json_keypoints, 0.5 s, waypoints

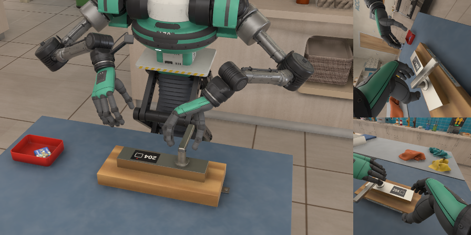R 491 -11 165, 0 50 -87, 100 0 0, 73, tips 15 3 124, 21 91 126, 4 90 125, -12 91 122, -27 93 108. L 540 174 130, 46 -2 -89, -3 100 -3, 48, tips 15 -15 125, 21 -78 126, 4 -78 125, -12 -79 122, -27 -81 110. Base. Camera 1385 382 752, -82 -22 -53, -27 96 1
{"right": {"points": [491.2, -71.0, 269.2, 444.5, -11.3, 165.2, 537.3, -11.3, 165.0], "thumb": [15.3, 2.8, 124.2], "index": [20.7, 90.7, 125.6], "middle": [3.6, 90.3, 125.4], "ring": [-12.4, 91.2, 121.6], "little": [-27.4, 92.5, 108.0]}, "left": {"points": [484.9, 175.4, 237.0, 538.9, 207.7, 129.3, 541.1, 139.5, 131.6], "thumb": [14.8, -15.1, 124.6], "index": [20.6, -78.3, 125.8], "middle": [4.1, -78.4, 125.5], "ring": [-12.1, -78.6, 121.9], "little": [-27.5, -80.7, 109.5]}, "base": [0.0, 0.0, 0.000]}

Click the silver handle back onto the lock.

{"right": {"points": [460.8, -97.5, 300.1, 414.2, -37.8, 196.2, 506.8, -37.8, 195.9], "thumb": [15.1, 2.4, 124.0], "index": [20.8, 90.9, 125.7], "middle": [4.1, 91.0, 125.4], "ring": [-12.1, 91.2, 121.6], "little": [-27.4, 92.2, 108.0]}, "left": {"points": [463.1, 202.3, 321.7, 517.3, 234.6, 214.0, 519.4, 166.5, 216.3], "thumb": [14.9, -15.2, 124.6], "index": [20.6, -78.5, 125.8], "middle": [4.1, -78.3, 125.5], "ring": [-12.1, -78.8, 121.9], "little": [-27.4, -80.1, 109.2]}, "base": [0.0, -0.1, 0.000]}
